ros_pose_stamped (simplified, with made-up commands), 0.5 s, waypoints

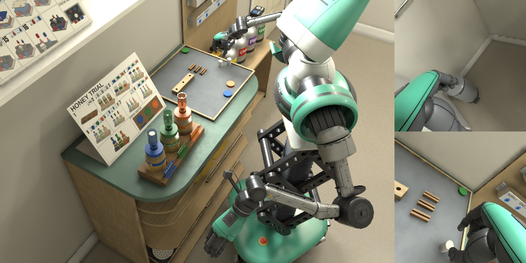R 264 -581 909, 1 0 -100, 74 -67 1, 20, tips 15 22 124, 15 71 125, 7 43 74, -10 40 67, -22 39 60. L 350 454 970, -1 1 -100, -82 -57 0, 96, tips 15 12 123, 21 -106 124, 4 -106 125, -12 -107 122, -28 -104 102. Base. Camera 448 1001 2083, -3 -67 -74, -100 5 -1
right_pose: {position: {x: 0.2644, y: -0.5807, z: 0.9088}, orientation: {x: 0.915, y: 0.404, z: 0.005, w: 0.002}}
right_gripper: {position: 0.0198}
right_thumb: {thumb_x: 0.0150, thumb_y: 0.0224, thumb_z: 0.1240}
right_index: {index_x: 0.0150, index_y: 0.0710, index_z: 0.1255}
right_middle: {middle_x: 0.0067, middle_y: 0.0433, middle_z: 0.0744}
right_ring: {ring_x: -0.0101, ring_y: 0.0401, ring_z: 0.0665}
right_little: {little_x: -0.0217, little_y: 0.0393, little_z: 0.0598}
left_pose: {position: {x: 0.3501, y: 0.4544, z: 0.9698}, orientation: {x: -0.886, y: 0.463, z: 0.006, w: 0.005}}
left_gripper: {position: 0.0960}
left_thumb: {thumb_x: 0.0151, thumb_y: 0.0120, thumb_z: 0.1231}
left_index: {index_x: 0.0211, index_y: -0.1057, index_z: 0.1242}
left_middle: {middle_x: 0.0040, middle_y: -0.1062, middle_z: 0.1253}
left_ring: {ring_x: -0.0125, ring_y: -0.1069, ring_z: 0.1215}
left_little: {little_x: -0.0281, little_y: -0.1044, little_z: 0.1022}
base: {forward: 0.0000, left: 0.0000, turn_left: 0.000}

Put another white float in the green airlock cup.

right_pose: {position: {x: 0.2564, y: -0.5920, z: 0.8769}, orientation: {x: 0.917, y: 0.398, z: 0.003, w: 0.002}}
right_gripper: {position: 0.0205}
right_thumb: {thumb_x: 0.0150, thumb_y: 0.0215, thumb_z: 0.1244}
right_index: {index_x: 0.0148, index_y: 0.0711, index_z: 0.1255}
right_middle: {middle_x: 0.0063, middle_y: 0.0430, middle_z: 0.0746}
right_ring: {ring_x: -0.0101, ring_y: 0.0401, ring_z: 0.0666}
right_little: {little_x: -0.0214, little_y: 0.0394, little_z: 0.0598}
left_pose: {position: {x: 0.3503, y: 0.4544, z: 0.9697}, orientation: {x: -0.886, y: 0.463, z: 0.006, w: 0.005}}
base: {forward: -0.0001, left: 0.0000, turn_left: 0.000}
